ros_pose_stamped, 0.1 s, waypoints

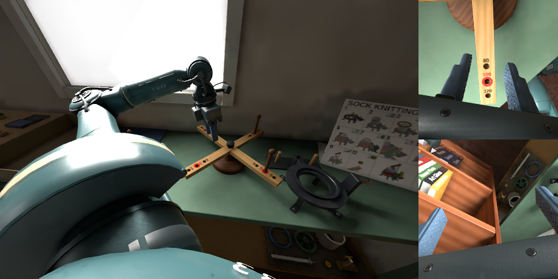R 398 -257 405, 0 0 -100, 0 100 0, 110. L 341 387 203, 17 -5 -98, -26 -97 0, 41. Base. Head 52 36. Camera 83 69 478, 49 64 -59, 79 -61 0
right_pose: {position: {x: 0.3984, y: -0.2570, z: 0.4054}, orientation: {x: 0.000, y: -1.000, z: 0.000, w: 0.000}}
right_gripper: {position: 0.1100}
left_pose: {position: {x: 0.3415, y: 0.3873, z: 0.2032}, orientation: {x: 0.988, y: -0.129, z: 0.087, w: 0.014}}
left_gripper: {position: 0.0406}
base: {forward: 0.0000, left: 0.0000, turn_left: 0.000}
head: {pan: 0.912, tilt: 0.630}

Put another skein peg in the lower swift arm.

right_pose: {position: {x: 0.3985, y: -0.2574, z: 0.4057}, orientation: {x: 0.000, y: -1.000, z: 0.000, w: 0.000}}
left_pose: {position: {x: 0.2956, y: 0.4621, z: 0.1954}, orientation: {x: 0.988, y: -0.127, z: 0.086, w: 0.017}}
base: {forward: -0.0003, left: -0.0001, turn_left: 0.001}
head: {pan: 0.906, tilt: 0.629}
